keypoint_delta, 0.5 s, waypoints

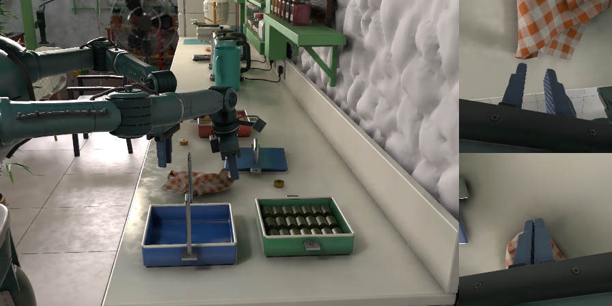R 12 488 1191, 16 98 12, 7 11 -99, 1. L -172 471 1246, -1 100 0, -29 -1 -96, 24. Base. Camera 534, 0 34 94, 100 0 0

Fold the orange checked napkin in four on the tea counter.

R500500500500500496499499505 L500511500503501504500501496 B500500500
